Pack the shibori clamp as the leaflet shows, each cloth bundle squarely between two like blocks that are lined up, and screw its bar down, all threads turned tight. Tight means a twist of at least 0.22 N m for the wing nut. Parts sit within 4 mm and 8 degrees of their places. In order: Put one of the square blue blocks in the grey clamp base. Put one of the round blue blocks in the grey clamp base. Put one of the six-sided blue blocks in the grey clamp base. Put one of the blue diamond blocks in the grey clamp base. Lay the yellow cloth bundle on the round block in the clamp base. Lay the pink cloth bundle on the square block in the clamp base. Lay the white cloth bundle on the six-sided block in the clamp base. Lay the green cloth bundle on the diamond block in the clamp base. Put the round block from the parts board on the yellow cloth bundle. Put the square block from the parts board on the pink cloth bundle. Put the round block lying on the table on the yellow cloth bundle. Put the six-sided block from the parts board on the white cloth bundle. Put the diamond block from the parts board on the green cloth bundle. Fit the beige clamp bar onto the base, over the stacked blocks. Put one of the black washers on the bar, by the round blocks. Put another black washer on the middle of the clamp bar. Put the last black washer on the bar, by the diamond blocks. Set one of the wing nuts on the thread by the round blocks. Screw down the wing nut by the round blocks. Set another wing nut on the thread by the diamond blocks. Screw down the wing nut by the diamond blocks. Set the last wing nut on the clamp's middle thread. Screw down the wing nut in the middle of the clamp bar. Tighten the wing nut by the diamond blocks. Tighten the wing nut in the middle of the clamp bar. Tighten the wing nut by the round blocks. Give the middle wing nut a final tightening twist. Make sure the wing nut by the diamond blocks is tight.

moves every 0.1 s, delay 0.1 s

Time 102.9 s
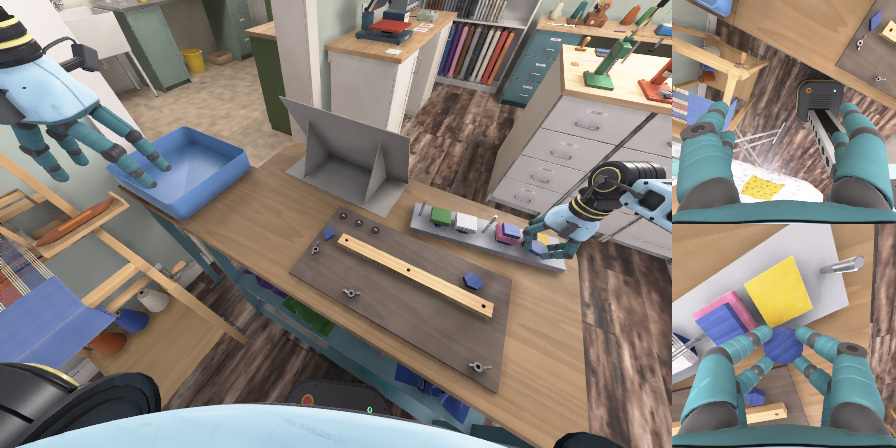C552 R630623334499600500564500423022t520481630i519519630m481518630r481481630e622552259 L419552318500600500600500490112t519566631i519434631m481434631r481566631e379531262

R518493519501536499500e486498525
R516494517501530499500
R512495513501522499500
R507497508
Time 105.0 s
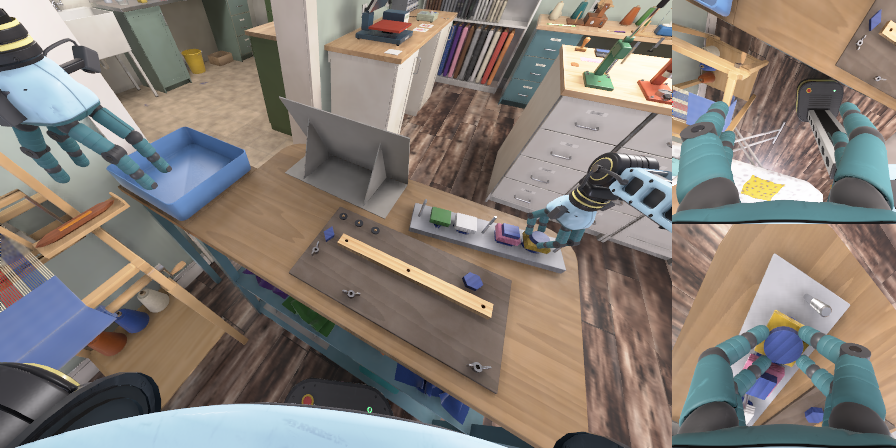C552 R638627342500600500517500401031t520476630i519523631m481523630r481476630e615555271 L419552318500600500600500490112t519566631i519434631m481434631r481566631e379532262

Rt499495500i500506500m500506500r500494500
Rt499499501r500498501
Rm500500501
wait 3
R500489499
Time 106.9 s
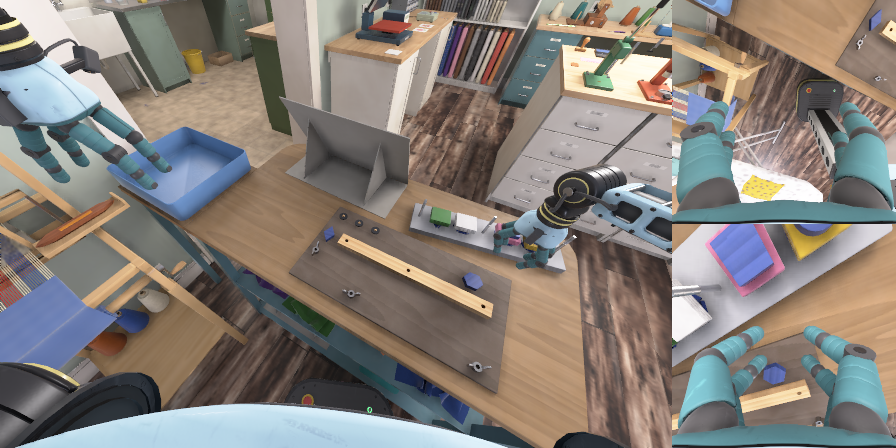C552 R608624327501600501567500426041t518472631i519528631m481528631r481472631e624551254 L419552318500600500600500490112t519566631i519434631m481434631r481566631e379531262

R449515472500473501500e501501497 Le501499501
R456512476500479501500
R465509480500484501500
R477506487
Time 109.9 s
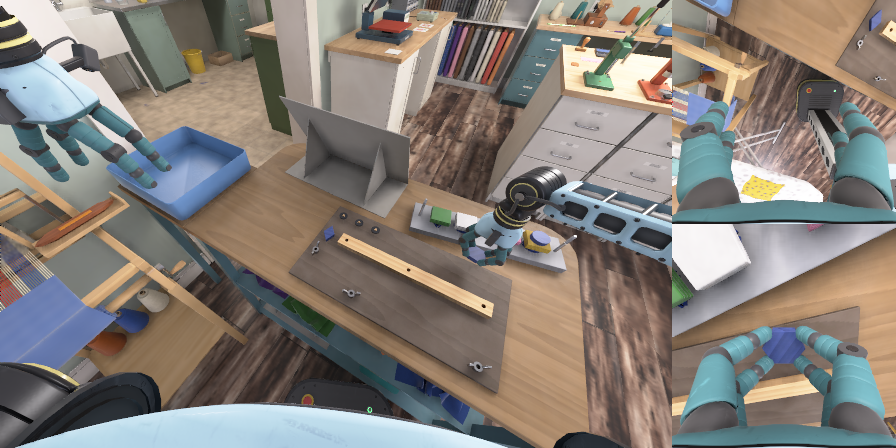C552 R590627330500600499572500431023t519481630i519519630m481519630r481481630e620551264 L419552318500600500600500490112t519566631i519434631m481434631r481566631e379531262

R509487555501537499500
R508489551501532499500
R507492543501526499500
R505494531501518499500
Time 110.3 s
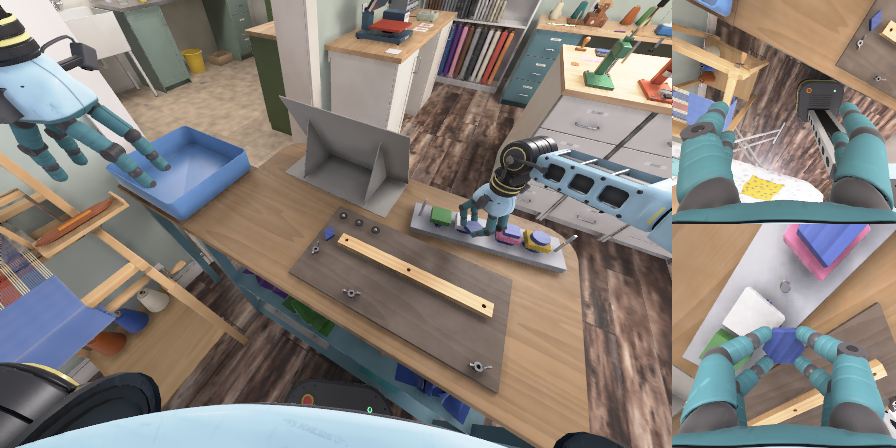C552 R593622350500600499534499406023t519481630i519519630m481519630r481481630e610551277 L419552318500600500600500490112t519566631i519434631m481434631r481566631e379531262

R503497518
R502498507
hold
hold
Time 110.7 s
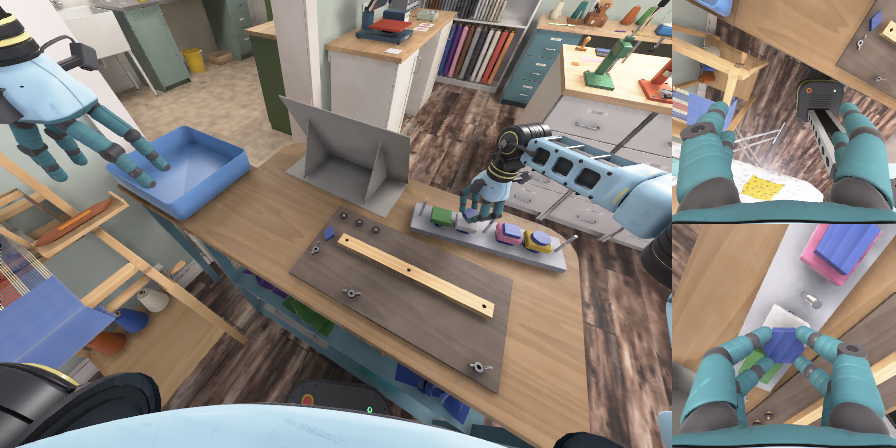C552 R595621358500600499519499402023t519481630i519519630m481519630r481481630e604551283 L419552318500600500600500490112t519566631i519434631m481434631r481566631e379531261

R500500499501500500500
hold
hold
R501505499
R501510499
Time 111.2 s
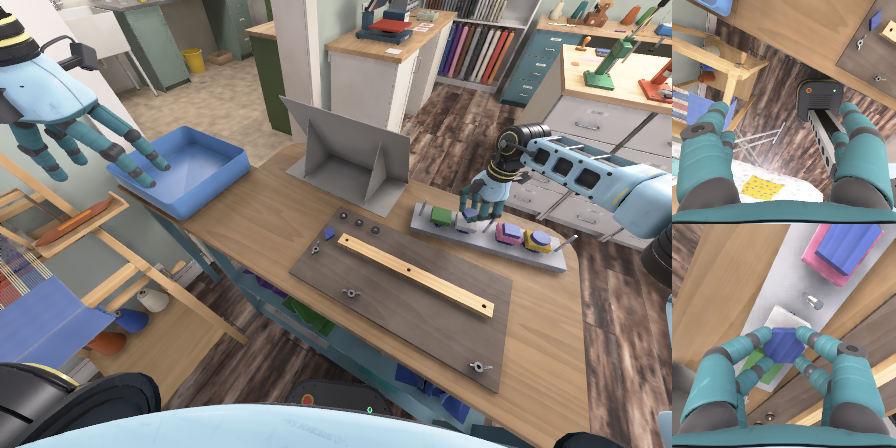C552 R595621358500600500519500402023t519481630i519519630m481519630r481481630e604551283 L419552318500600500600500490112t519566631i519434631m481434631r481566631e379531262

R501513499
R500512499
R500509499
R500506498t500510497i500483494m500484494r500516495
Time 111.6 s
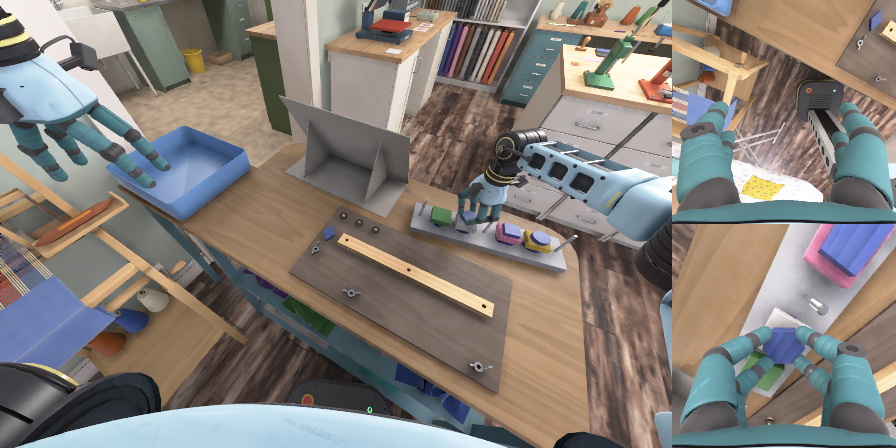C552 R595624358500600500519500402023t519481630i519519630m481519630r481481630e603553284 L419552318500600500600500490112t519566631i519434631m481434631r481566631e379531262

R500504498t500503499i500494498m500494498r500505498
Rt500499500i500501500m500501500r500499500
Rt500497500i500503500m500503500r500497500
Rt500496500i500505500m500505500r500496500
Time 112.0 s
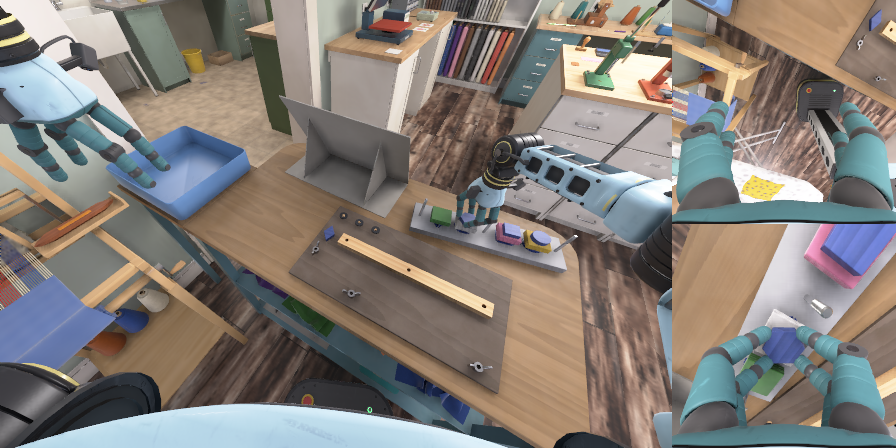C552 R595626358500600500519500402024t519480630i519520630m481519631r481480630e603554284 L419552318500600500600500490112t519566631i519434631m481434631r481566631e379531262

hold
R500499499m500504500
Rt500498500i500502500m500503500r500498500
Rr500498500
Ri500502500m500502500
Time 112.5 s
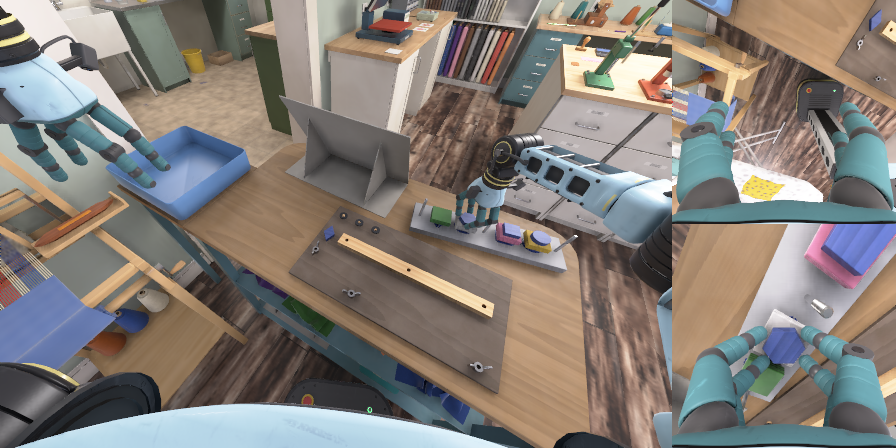C552 R595626358500600500519500402035t519474630i519526631m481526631r481474631e603554284 L419552318500600500600500490112t519566631i519434631m481434631r481566631e379531262

Rt500499501
Rr500499501
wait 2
R500489499
R499480498
R493474495500499500500
R484474490500496500500
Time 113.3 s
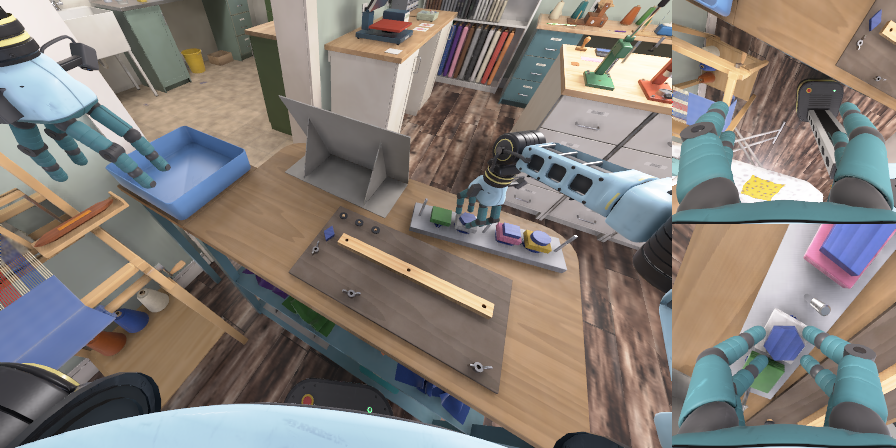C552 R595624358500600500519500402037t519473631i519527631m481527631r481473631e604553283 L419552318500600500600500490112t519566631i519434631m481434631r481566631e379531261

R469480484500492500500
R454485478500488500500t500505500i500495501m500496501r500506500
R439490475500482500500i500491501e501489499
R428491475500478501500t500505500i500496501m500496501r500506500
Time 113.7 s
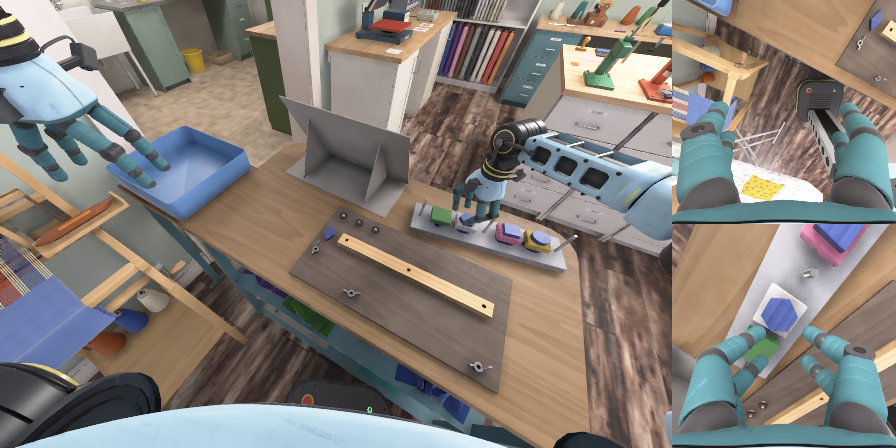C552 R589617355500600500524500403037t519474631i519527631m481527631r481473631e606549281 L419552318500600500600500490112t519566631i519434631m481434631r481566631e379531262

R422492478499475501500t500505500i500495500m500495500r500505500
R419492483499473501500t500502499i500496499m500496499r500504499
R419493489499472501500t500508498i500486496m500487496r500513496
R419493495499472501500t500503499i500495498m500494498r500505498
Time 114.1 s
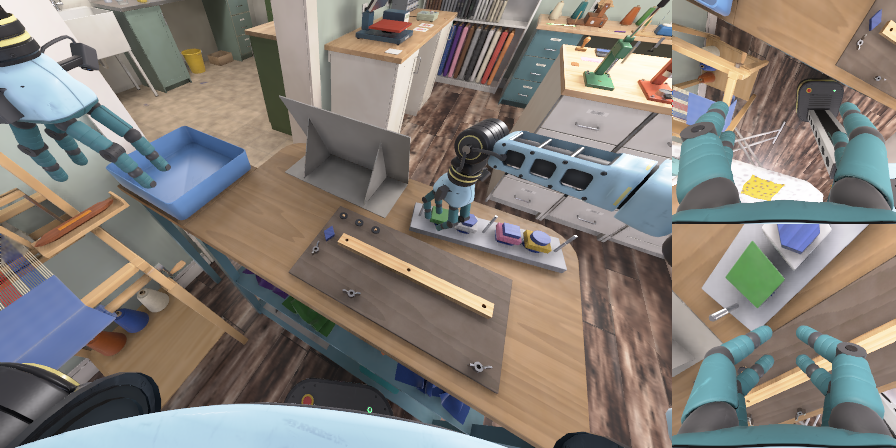C552 R563614348500600501549500413023t519481631i519520631m481521631r481481631e604546283 L419552318500600500600500490112t519566631i519434631m481434631r481566631e379531262

R418493502500472501500t500508498i500489496m500488496r500512496
R419492508500473500500t500497501i500505502m500503502r500495502
R424493513500476500500
R432493515500480501500
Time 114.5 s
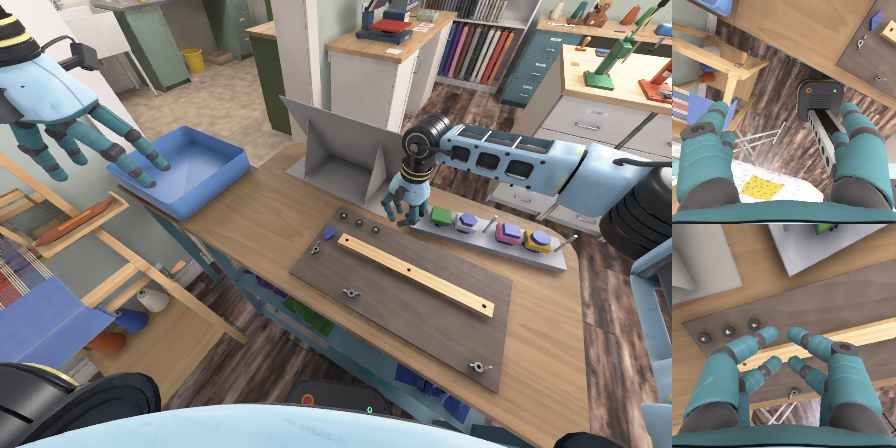C552 R538612348500600500573500432008t519486629i519511629m481512629r481490628e590546292 L419552318500600500600500490112t519566631i519434631m481434631r481566631e380531262

R444494515501485501500
R457495513501489501500m500502500
R474497508
hold
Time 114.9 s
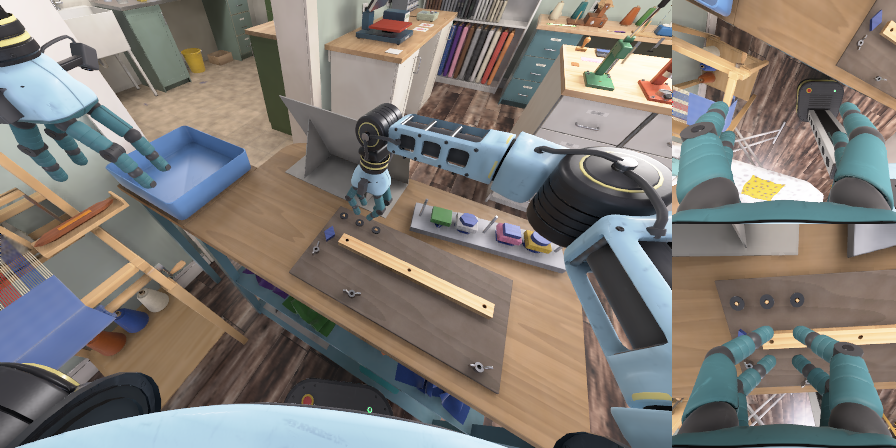C552 R518610352500600499585499447019t519482631i519517631m481517631r481483631e572547298 L419552318500600500600500490112t519566631i519434631m481434631r481566631e380531261

R497499501
hold
hold
hold
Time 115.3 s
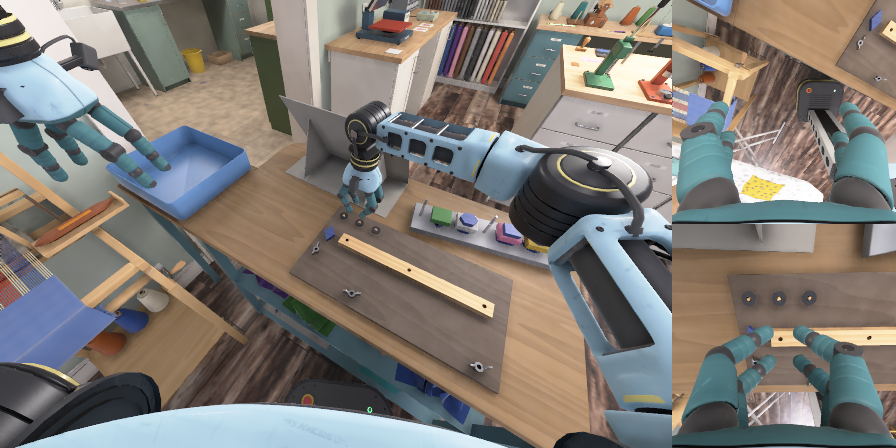C552 R515610353500600500586500449020t519482631i519517631m481518631r481483631e568547298 L419552318500600500600500490112t519566631i519434631m481434631r481566631e380531262

hold
hold
R502499499
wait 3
R502499499
R503500499 B500500502
R505500499500501500500 B500500504
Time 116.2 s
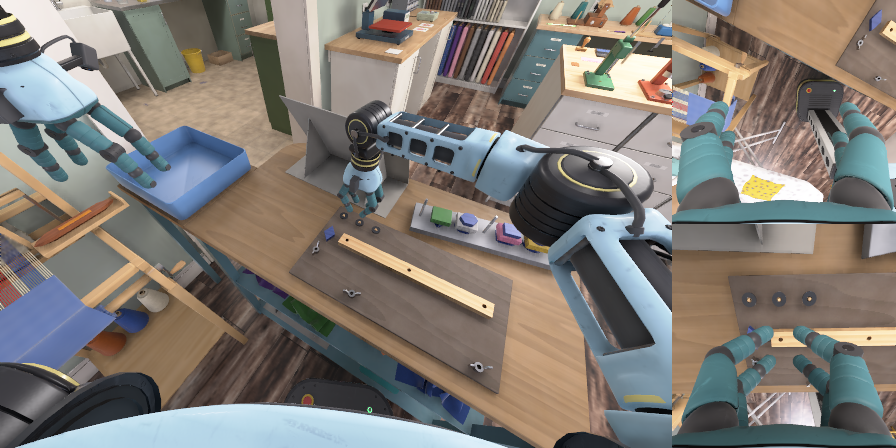C552 R515610354500600500586500449020t519482631i519517631m481518631r481483631e568547298 L419552318500600500600500490112t519566631i519434631m481434631r481566631e380531262

R508500498 B500500506
R510499498500502500500 B500500508
R513499497500502500500 B499500510
R515499497500503500500 B499500512
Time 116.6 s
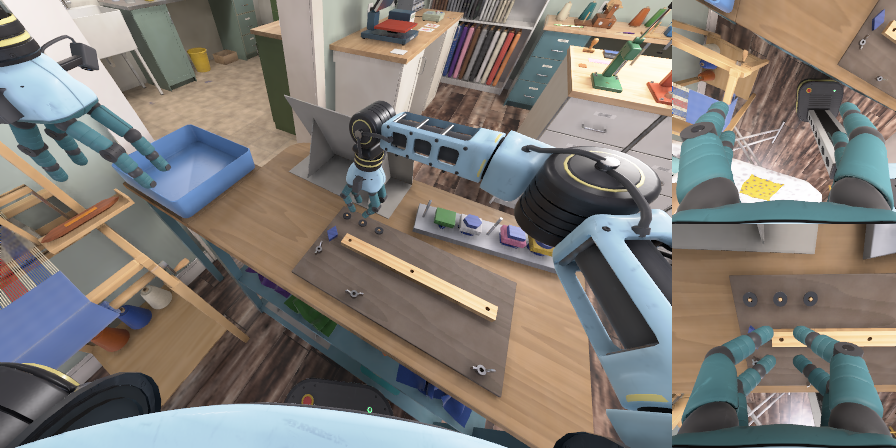C552 R517610354500600500585500448020t519482631i519517631m481518631r481483631e570547298 L419552318500600500600500490112t519566631i519434631m481434631r481566631e380531262

R517499496500504500500 B499500514
R520499496500504500500 B500500516
R522500496500504500500 B500500517
R524500496500505500500 B499501518
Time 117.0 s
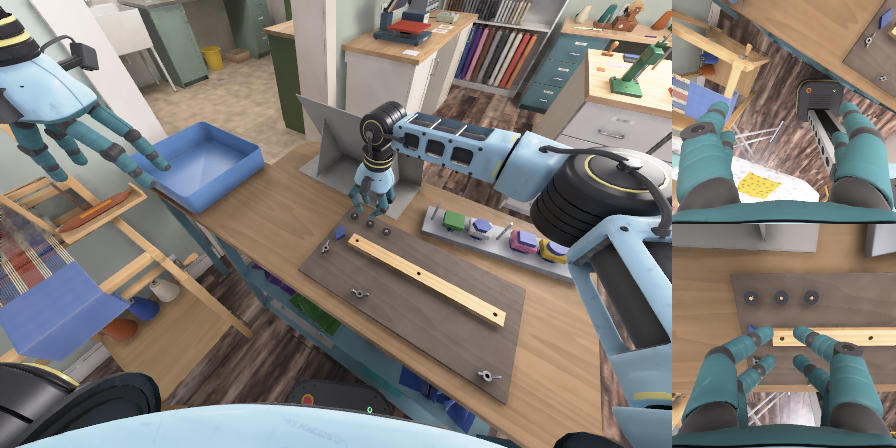C552 R522610353500600500584500445020t519482631i519517631m481518631r481483631e574547298 L419552318500600500600500490112t519566631i519434631m481434631r481566631e380531262

R525500495500505500500 B499501520
R526499494500505500500 B499500521
R527499494500506500500e521495492 B499500522
R530499493500506500500 B499500523
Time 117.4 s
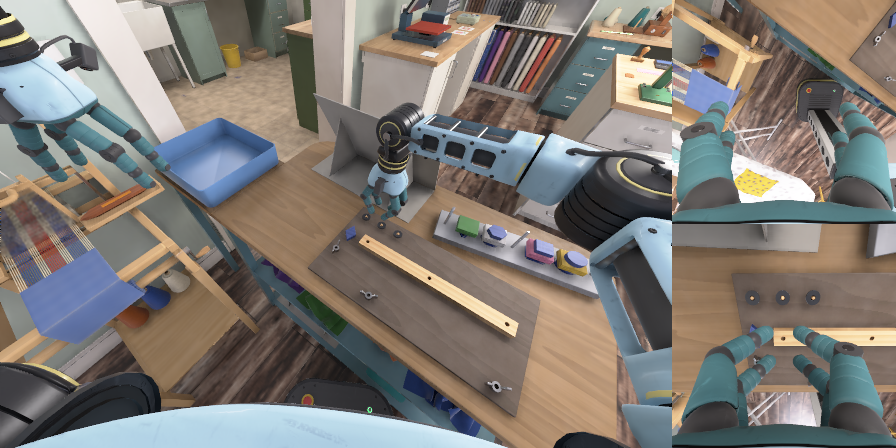C552 R529610352500600500581500441020t519482631i519517631m481518631r481483631e581546296 L419552318500600500600500490112t519566631i519434631m481434631r481566631e380531262

R530499492500506500500 B499500524
R530500492500506500500 B499500524
R531500491500507500500 B499501524
R531500490500507500500 B499501525
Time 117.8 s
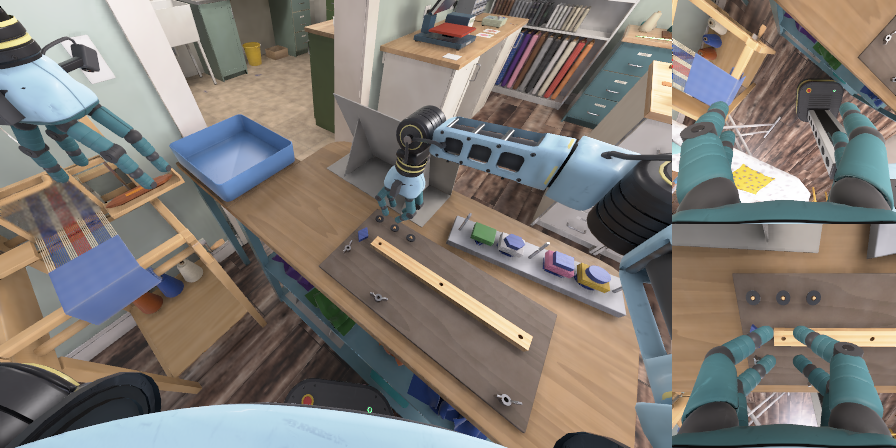C552 R539610350500600501576501435020t519482631i519517631m481518631r481483631e589545292 L419552318500600500600500490112t519566631i519434631m481434631r481566631e380531263

R531499490499507500500 B499500525
R530499489499506500500 B499500525
R530499489499506500500 B499500524
R529500489500506500500 B499500523
